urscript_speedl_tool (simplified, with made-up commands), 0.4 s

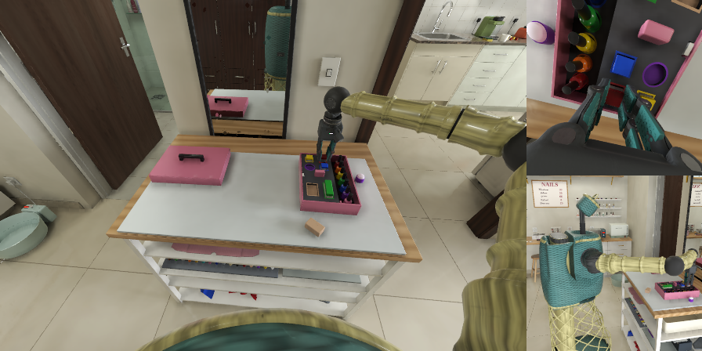R 252 526 698, 0 100 -1, -100 0 10, 25. Base. Head -7 43. Camera 617, 0 68 73, 100 0 0

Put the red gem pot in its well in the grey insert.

speedl(in_tool([0.001, 0.000, 0.020, 0.00, 0.00, 0.00]), a=5)
rq_move(213)
set_base([0.000, 0.000, 0.000])
set_head([0.00, 0.00])
